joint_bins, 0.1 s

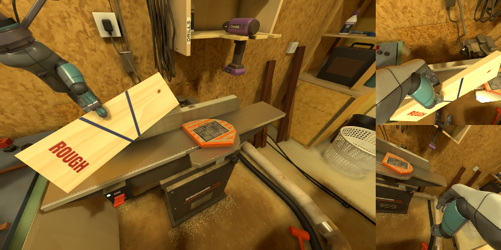R joints 135 124 -69 141 97 -77 19, 367 -502 1035, 0 -1 -100, 100 0 0, 50, tips 21 23 154, 30 93 155, 6 94 154. L joints 131 72 -66 129 105 -98 110, 536 231 1071, -24 -57 -78, -64 -52 57, 13, tips 21 -41 152, 29 -75 154, 5 -75 153. Torso joints 300. Base. Head 0 40. Camera 258 0 1259, 77 0 -64, 0 -100 0

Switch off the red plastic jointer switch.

128 128 128 128 128 128 128 108 128 128 128 128 128 128 128 128 128 122 135 128 127 142 139 135 1 128 128 128 128 128 128 128 128 128 128 128 128 128 128 128
